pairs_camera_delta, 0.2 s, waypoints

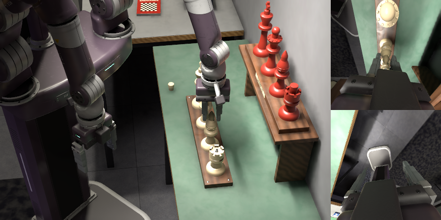R -178 118 1321, 2 75 66, -64 52 -57, 94. L 137 16 1506, 3 75 66, 100 2 -6, 30. Base. Camera 1163, -2 -75 -66

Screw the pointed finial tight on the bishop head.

R: position x=+0 y=+0 z=+0 | L: position x=+0 y=+0 z=+0 rotation rx=-0.2 ry=-7.5 rz=-6.6 grip=-30 | base forward=+0 left=+0 turn_left=+0.0
